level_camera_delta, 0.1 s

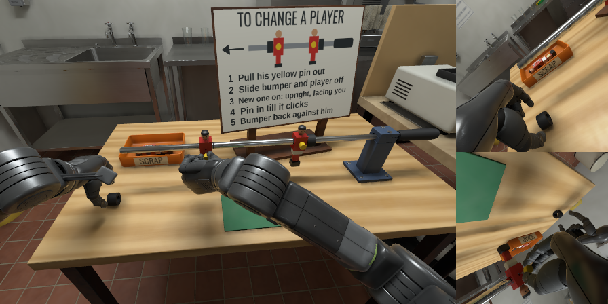R -52 310 402, -10 9 99, -81 57 -13, 6, tips 15 35 124, 24 56 126, 6 55 125, -10 43 56, -22 42 51. L -289 380 369, -3 98 20, 9 20 -97, 31, tips 15 -15 124, 16 -78 126, 7 -43 74, -10 -40 66, -22 -40 59. Camera 437, 0 59 81, 100 0 0

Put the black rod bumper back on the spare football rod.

R498501505500500500494t503522492i496483492m500493497r500500500l500500500 L499526508500500500493t500495500i500505500m500500500r500500500l500500500
